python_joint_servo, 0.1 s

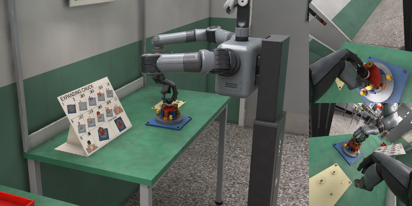R joints 81 58 -83 66 137 -81 -93, 610 -239 172, 0 0 -100, -35 94 0, 28, tips 17 25 123, 26 69 125, 6 70 124, -13 40 66. L joints 78 48 -80 110 113 -53 -50, 446 -38 133, 0 0 -100, 43 90 0, 46, tips 17 -15 124, 26 -78 125, 6 -78 125, -13 -40 66. Torso joints 691. Base. Camera -497 1934 813, 44 -84 -31, -89 -46 0
right.servo_j([1.421, 1.019, -1.456, 1.150, 2.389, -1.422, -1.626])
right.gripper.move(0.028)
right.move_thumb(0.017, 0.025, 0.123)
right.move_index(0.026, 0.069, 0.125)
right.move_middle(0.006, 0.070, 0.124)
right.move_ring(-0.013, 0.040, 0.066)
left.servo_j([1.356, 0.843, -1.398, 1.912, 1.970, -0.920, -0.875])
left.gripper.move(0.046)
left.move_thumb(0.017, -0.015, 0.124)
left.move_index(0.026, -0.078, 0.125)
left.move_middle(0.006, -0.078, 0.125)
left.move_ring(-0.013, -0.040, 0.066)
torso.move(0.691)
base.move(0.000, 0.000, 0.000)

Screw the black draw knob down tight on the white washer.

right.servo_j([1.420, 1.018, -1.456, 1.147, 2.389, -1.423, -1.628])
right.move_thumb(0.018, 0.025, 0.123)
right.move_middle(0.006, 0.070, 0.125)
right.move_ring(-0.013, 0.040, 0.067)
left.servo_j([1.366, 0.901, -1.446, 2.002, 1.857, -0.783, -0.639])
left.move_index(0.026, -0.077, 0.125)
